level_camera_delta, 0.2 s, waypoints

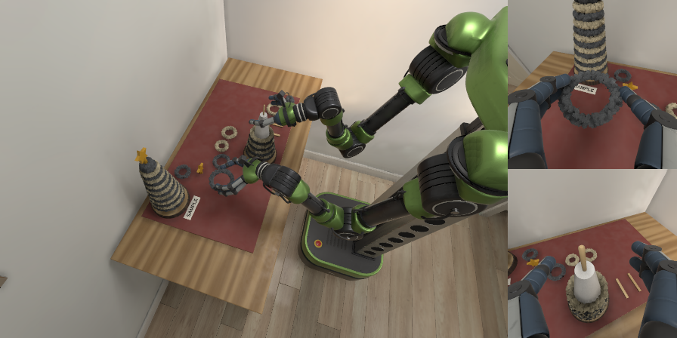R 54 669 634, -65 49 58, 62 -10 78, 105, tips 0 -61 145, 12 61 147, -12 60 146. L -86 756 404, -90 44 -1, 4 10 99, 73, tips 0 46 145, 12 -38 147, -12 -51 147. Base. Camera 1771, 3 86 50, 100 -3 0

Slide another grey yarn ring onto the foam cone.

R491450552497515496492t500503501i500497501m500497501 L532441542500500500485t500492500i500500500m500513500 B500500500
